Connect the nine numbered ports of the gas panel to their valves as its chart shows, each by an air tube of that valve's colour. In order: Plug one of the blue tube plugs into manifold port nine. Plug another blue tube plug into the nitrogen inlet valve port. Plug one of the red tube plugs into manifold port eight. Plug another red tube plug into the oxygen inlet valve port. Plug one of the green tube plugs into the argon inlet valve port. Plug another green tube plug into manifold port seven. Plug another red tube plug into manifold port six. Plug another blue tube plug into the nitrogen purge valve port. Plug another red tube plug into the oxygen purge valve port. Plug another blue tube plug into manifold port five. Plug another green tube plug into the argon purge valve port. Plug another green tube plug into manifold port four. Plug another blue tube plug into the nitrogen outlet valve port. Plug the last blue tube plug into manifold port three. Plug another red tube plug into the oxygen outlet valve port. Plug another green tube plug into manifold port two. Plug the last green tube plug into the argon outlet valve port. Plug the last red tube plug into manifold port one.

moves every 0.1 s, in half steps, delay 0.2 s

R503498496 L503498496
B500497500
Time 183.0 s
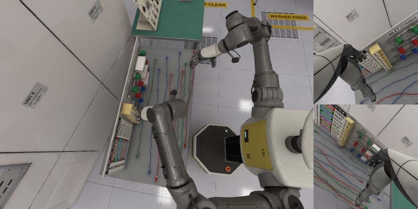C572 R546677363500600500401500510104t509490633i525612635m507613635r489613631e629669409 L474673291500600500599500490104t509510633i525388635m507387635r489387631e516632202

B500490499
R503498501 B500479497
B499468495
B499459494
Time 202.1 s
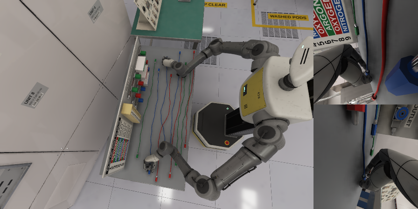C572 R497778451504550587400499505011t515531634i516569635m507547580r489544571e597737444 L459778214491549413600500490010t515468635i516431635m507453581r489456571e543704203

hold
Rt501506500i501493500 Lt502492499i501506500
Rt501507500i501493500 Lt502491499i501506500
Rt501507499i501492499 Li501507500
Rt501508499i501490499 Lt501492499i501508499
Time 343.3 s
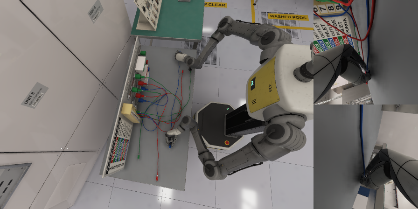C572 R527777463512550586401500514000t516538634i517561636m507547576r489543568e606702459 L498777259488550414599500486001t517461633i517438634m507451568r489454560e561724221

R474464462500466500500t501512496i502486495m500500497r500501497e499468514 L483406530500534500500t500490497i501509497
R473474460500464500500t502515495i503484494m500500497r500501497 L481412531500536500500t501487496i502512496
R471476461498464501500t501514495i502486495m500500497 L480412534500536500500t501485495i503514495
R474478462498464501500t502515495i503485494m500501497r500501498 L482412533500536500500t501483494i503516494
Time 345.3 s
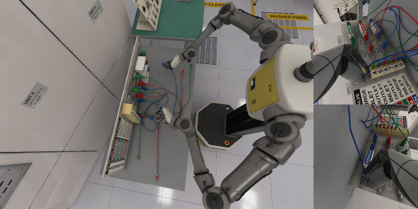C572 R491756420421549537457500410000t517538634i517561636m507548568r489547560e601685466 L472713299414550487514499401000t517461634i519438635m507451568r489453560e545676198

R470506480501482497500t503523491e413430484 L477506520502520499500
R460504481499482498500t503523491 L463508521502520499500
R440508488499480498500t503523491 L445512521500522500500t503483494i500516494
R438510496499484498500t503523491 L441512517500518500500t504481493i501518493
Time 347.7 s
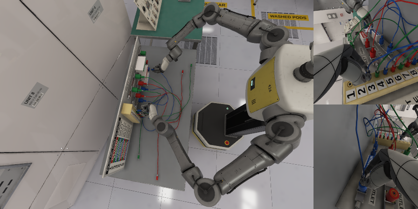C572 R469761413414550514484500401002t516538634i517562636m507549567r489547560e569670451 L452718310414550514484500401001t517461634i517437635m507451568r489453560e536674207

R494498501 L494498501t503493498
R494498501 L492496498t503492497i502510496
R492498502t501513496i502487495 L489496497t503489497i502512496
R490500503t502515495i503484494m500500501 L487498498t503487496i502514495
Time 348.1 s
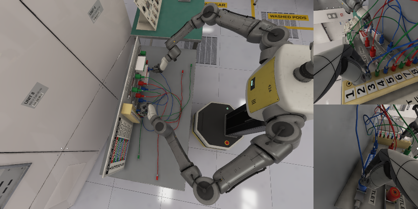C572 R467761413414550514484500401002t516538634i517562636m507549567r489547560e567670450 L450718311414550514484500401001t517461634i517437635m507451568r489453560e535674208

R493500504500500500500t502517494i503482493 Lt503484495i502516494
Rt502520493i503480492 L492502498500500500500t503483494i503518493
Rt503522492i504478491 Lt504481493i504520492
Rt503524491i505476490
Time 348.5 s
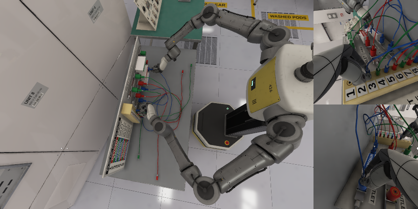C572 R466761414414550514484500401001t516538634i517561636m507549568r489547560e566670449 L449717311415550514483500401000t517461633i517437635m507451568r489453560e535673209

Rt503523491
Rt503523492
Rt503525490i505474488 Lt504480492i501522490
R495498503t504533485i507466483 Lt505472487i503530484
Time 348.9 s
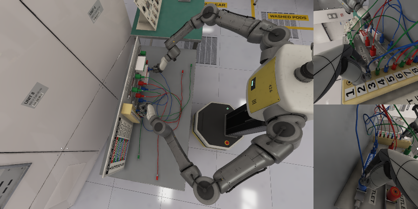C572 R466761414414550514484500401001t517538634i517561636m507549568r489547560e566670449 L449717311415550515483500401000t517460633i520437635m507451568r489453560e535673209

R493500504t504534484i507465482 L492500498t505471486i504531484
R491500505t504534484 L491500496t506470486
R490498506t504534484i507465481 L489500497
R487500505t504533484 L486504496
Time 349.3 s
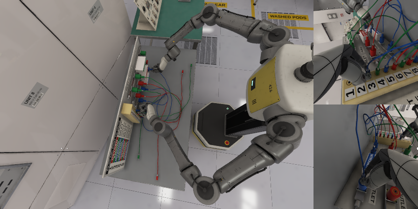C572 R466761414414550514484500401000t517539634i517561636m507549568r489547560e566670449 L449717311415550515483500401000t517460633i518438635m507451568r489453560e535673209

R486506503t504533484 L485508497
R484506504t504533484 L483508498
R485502506t504533485 L483506498
R485496506t504533485 L483498498
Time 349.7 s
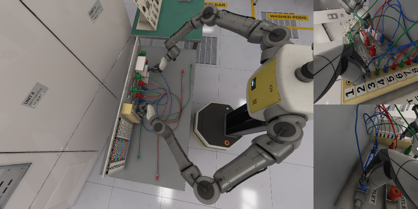C572 R466762414414550514484500401000t517539634i518561636m507549568r489547560e565670448 L449718311415550515483501401000t517460633i518438635m507451568r489453560e535673209

R485490506t504533485 L483492498
R485490506t504533484 L485492497t503470486i505530485
Rt504533484 Lt503470486
R487502505t504533484 L485504497t503470486
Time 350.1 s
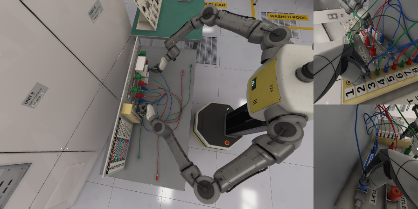C572 R466761414414550513484500401000t517539634i518561636m507549568r489547560e565670447 L448717311415550515483501401000t517460633i518437635m507451568r489453560e534673209

R487508505t504533485 L485510497t503470486
R489510504t504533485 L485510497t503470486
Rt504533484 Lt503470486
R489498504t504533484 L485500497t503470486
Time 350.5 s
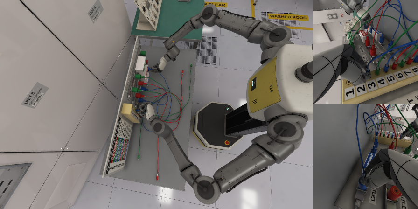C572 R465761414415550513484500401000t517539634i518561636m507549568r489547560e564670447 L448717311415550515483501401000t517459633i518437635m507451568r489453560e534673209

R490492506t504533484 L485494497t503470486
R490490506t504533484 L485492497t503470486
Rt504533484 Lt503470486
R490500503t504533484 L485500497t503470486
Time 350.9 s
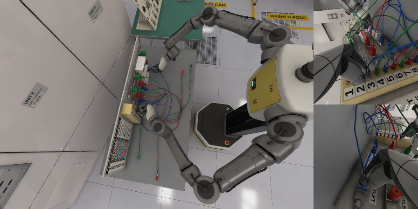C572 R465761414414550514484500401000t517539634i517561636m507549568r489547560e564670447 L448718310415550515483501402000t517459633i518437635m507451568r489453560e534673209

R490502503t504533484 L485504497t503470486
Rt504533484 Lt503470486
Rt504533484 Lt503470486
Rt504533484 Lt503470486
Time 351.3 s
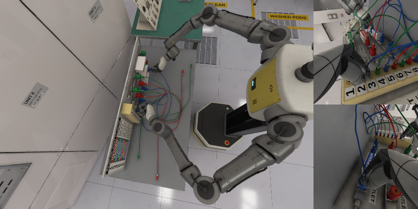C572 R465761414414550514484500401000t517539634i518561636m507549568r489547560e564669447 L448717310415550515483500401000t517460633i518437635m507451568r489453560e534672209

Rt504533484 Lt503470486
Rt504533484 Lt503470486
Rt504533484 Lt503470486
R490500506t504533484 Lt503470486
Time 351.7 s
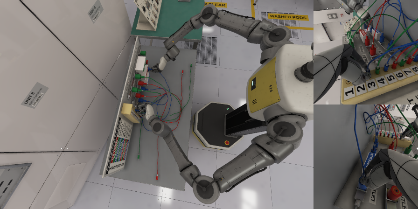C572 R465761414415550514484500401000t517539634i518561636m507549568r489547560e564669447 L448717311415550515483500401000t517460633i518437635m507451568r489453560e534673210

Rt504533484 L489500497t503470486
Rt504533485 Lt503470486
R493498504t504533485 L495500498t503470486
R499498503t504533484 L501500497t503470486
R504498500t504533484 L505500497t503470486
R509498500t504533484 L510500497t503470486
Rt504534484 L510498497t503470486
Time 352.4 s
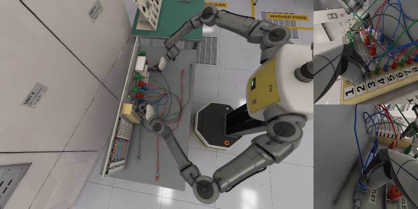C572 R465761414414550514484500401000t517539634i518561636m507549568r489547560e565669448 L448717311415550515483500401000t517460633i518437635m507451568r489453560e534673209

Rt504534484 Lt503470486
Rt504534484 Lt503470486
Rt504534484 Lt503470486
Rt504534484 L504496500t503470486
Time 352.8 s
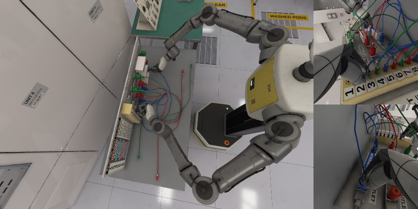C572 R465761414414550514484500401000t517539634i517561636m507549568r489547560e566669449 L448718310414550515483500401000t517460633i518437635m507451568r489453560e535673209

Rt504534484 Lt503470486
Rt504534484 Lt503470486
Rt504534484 Lt503470486
Rt504534484 L504496500t503470486
Rt504534484 Lt503470486
Rt504534484 Lt503470486
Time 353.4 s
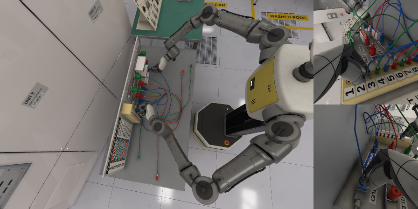C572 R465761414414550514484500401000t517539634i517561636m507549568r489547560e566669449 L448717311415550515483500401000t517460633i518437635m507451568r489453560e535673209

Rt504534484 Lt503470486
Rt504534484 Lt503470486
Rt504534484 Lt503470486
Rt504534484 Lt503470486
Rt504534484 Lt503470486
Rt504534484 Lt503470486
Rt502523491i504476489 Lt502479492i503520491
Rt501506498i501494498 L506498499t500495499i500505499
Rt500499500i499500500 L508500498t500501500i499500500
Ri499500500 L508500498i499499500
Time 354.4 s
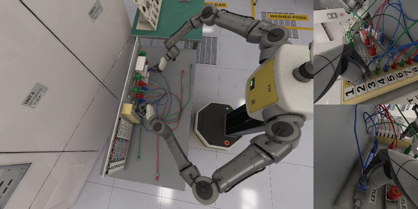C572 R465761414414550514484500401000t517539634i518561636m507549568r489547560e566669449 L448717311415550515483500401000t517460633i518437635m507451568r489453560e535673209

Rt500499500i500500499 Lt500500499
Ri500500499 Lt500500499i500500499
Rt500497499i500502499 Lt499503499i500497499
Rt499494500i499507499m500498503r500498504 Lt499504500i500496500
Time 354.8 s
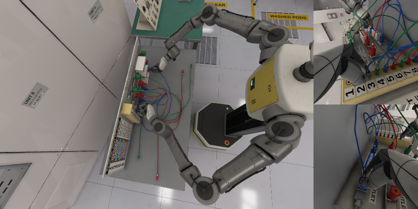C572 R466761414414550514484500401004t516537634i517564637m507549568r489547560e566669449 L449718310415550515483500401003t516462634i518435635m507451568r489453560e535673208

Rm500500505r500497507 Lm500500501
Rt499497501i499503500m500499507r500497507 Lt500503501m500501505r500502505
Rm500500504r500499506 Li499500500m500502508
R502498499 L502498499i499500500m499502508r500501506
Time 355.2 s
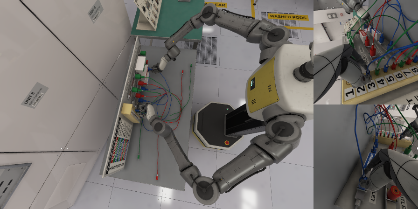C572 R466761414414550514484500401011t516532634i517570635m507548571r490544564e566669449 L449718310415550514483500401009t516466633i518431635m507451568r489453560e535673208

R506494499i500499500m499500502 L508494498m499500505r500501506
R524482494r500500501 L524480494m500500502
R543470492498504501500m500500502 L539468483502496499500m500500503r500501503
R560470489497516499500m500500502r500500501 L546468463503482496500t500501500
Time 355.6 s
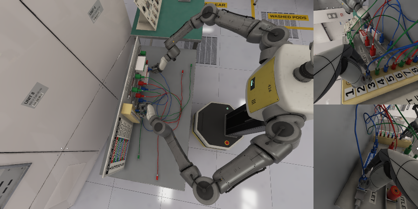C572 R466761414414550514484500401012t515531635i516571635m507548575r490543570e566669449 L449718310415550514483500401010t516468634i517431635m507454577r489455567e535673208

R564476487496526497500m500500502 L539476451503474496500m500499502
R548486487497524499500m500500502 L524486457501476497500
R531492494496516500500m500500502e581596514 L511496466501480497500r500500501
R523492492495512503500e548556503 L505502472502482499500
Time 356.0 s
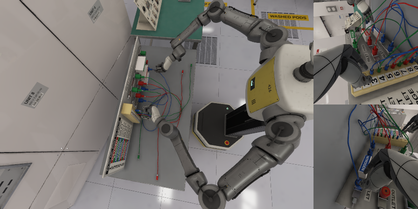C572 R476755412417551522473499404012t515531635i516570636m507547578r489543571e582674459 L457712303414551506494502400010t515469634i517431635m507454580r489456571e541670201

R521496493497516502500m500500501e526526501 L507502471502482499500
R529500498497526499500e499492503 L510498460503476496500
R539502501496532497500e486474503 L514496447503468496500
R544500501498536497500 L512496440503464496500
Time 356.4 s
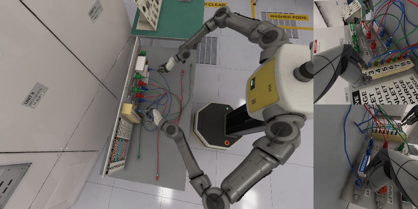C572 R482754412420553530463496407012t515531635i516570636m507547580r489543571e594687462 L459712296415553495508503400011t515469634i517431635m507453580r489456572e544672198

R546502497498536497500 L512502440504464495500
R546502497496536497500 L509506442504464495500
R545500498496538497500 L504510442503462496500
R544500496496538497500e490516490 L499516445502462495500
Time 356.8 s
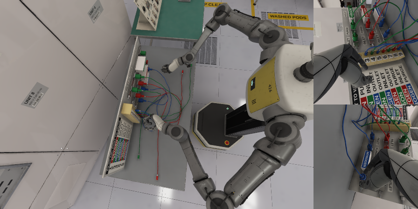C572 R491755412431556546442495419012t515531635i516570635m507547580r489543571e593682463 L461712284421556477532505405011t515469634i517431635m507453580r489456572e548673194

R545500495496536497500 L493522447502462495500
R545498495496536497500 L486528446503464496500e492516514
R545500495495536496500 L482536448503464496500
R545500495495536496500 L474546450504464495500
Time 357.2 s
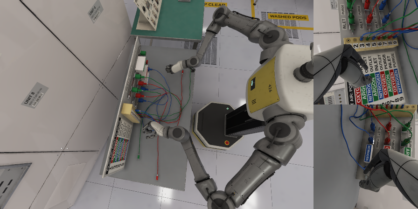C572 R500755413445559559425494435012t515531635i516570635m507547580r489543571e592685462 L462715273430560460553505416011t515469634i517431635m507453580r489456572e549676194

R546498497496536497500 L468556451503464494500
R546498497496536497500 L459566452502464495500
R546498497498538497500e490534478 L453572453503464496500
R546500497496538497500e489534476 L450574455503464496500
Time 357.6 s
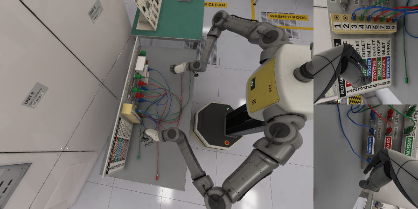C572 R511755412465563569409495459012t515531635i516570635m507547580r489543571e593692459 L456726259448564443576505435011t515469634i517431635m507453580r489456572e548681197

R546500497496536497500e494534476 L449576453503464496500
R546502497496536497500e495538475 L450574455503464496500
R545504498496536497500e496538472 L451574457504464495500
R536512498496534497500 L459572463504468495500
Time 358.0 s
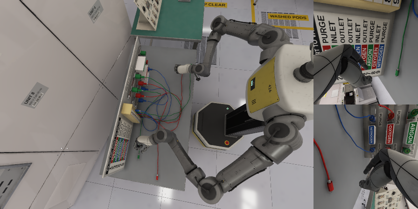C572 R520756412483566573402496480012t515531635i516570635m507547580r489543571e592698455 L447740250464566434589503455011t515469634i517431635m507453580r489456572e543691207

R527520499496532497500 L469566474503470496500
R515528498499526498500 L484556488502478499500
R506532499500518500500 L495542498502484499500
R502522499500510500500 L500522500500492500500
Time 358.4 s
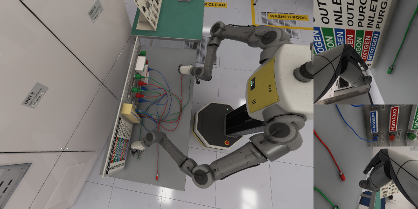C572 R530758412505569572400499507012t515531635i516570635m507547580r489543571e593706450 L438757240487569429598500482011t515469634i517431635m507453580r489456572e538699220

hold
L501498502
hold
hold
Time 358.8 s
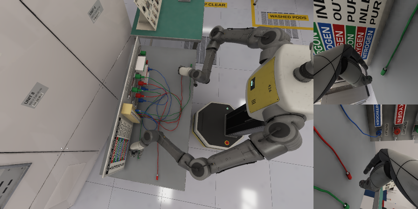C572 R531763412512569571401500516012t515531635i516570635m507547580r489543571e593710447 L437763240493569428599499490011t515469634i517431635m507453580r489456572e537702226

hold
R501498502 L503496501
hold
hold
R500498500
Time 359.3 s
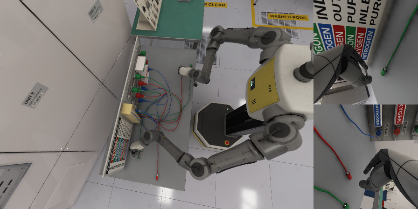C572 R531763412512569571401500516012t515531635i516570635m507547580r489543571e593710447 L437763240493569428599500489011t515469634i517431635m507453580r489456572e537702227

hold
hold
R502512499506500499500 L503510501494500501500e493502516
R502526499515500498500 L505526502485500502500
R501540497525500495500 L506542503476502502500
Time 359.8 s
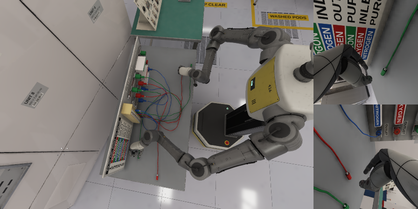C572 R531763412512569571401500516012t515531635i516570635m507547580r489543571e592710447 L437763240493569428599500489011t515469634i517431635m507453580r489456572e537702226

R501548497529500495500e472526454 L506550503470502503500
R501550497526502497500e477524458 L508548502474502503500
R502544499518500499500 L506542503483502503500
R503534498 L505532502492502502500
